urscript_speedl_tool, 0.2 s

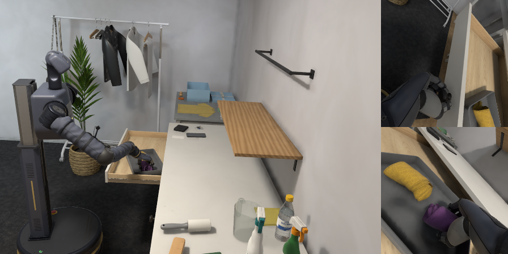R -237 1018 1897, 7 100 5, 82 -9 56, 32, tips 15 23 125, 21 71 126, 4 71 125, -12 70 122, -28 70 109. L -484 1012 2120, 94 29 -19, 7 -69 -72, 17, tips 15 -32 123, 21 -62 124, 4 -64 124, -13 -62 122, -27 -63 110. Base. Camera 1042, 2 35 94, 100 -6 0

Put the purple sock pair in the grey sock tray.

speedl(in_tool([-0.004, 0.006, -0.005, 0.02, 0.01, -0.02]), a=5) # right
rq_move(154) # right
set_thumb([0.000, -0.011, 0.001]) # right
set_index([0.000, 0.005, 0.000]) # right
set_middle([0.000, 0.000, 0.000]) # right
set_ring([0.000, 0.016, 0.000]) # right
set_little([-0.002, 0.008, 0.000]) # right
speedl(in_tool([0.000, 0.000, 0.000, 0.00, 0.00, 0.00]), a=5) # left
rq_move(251) # left
set_thumb([0.000, 0.000, 0.000]) # left
set_index([0.000, 0.000, 0.000]) # left
set_middle([0.000, 0.000, 0.000]) # left
set_ring([0.000, 0.000, 0.000]) # left
set_little([0.000, 0.000, 0.000]) # left
set_base([0.000, 0.000, 0.00])
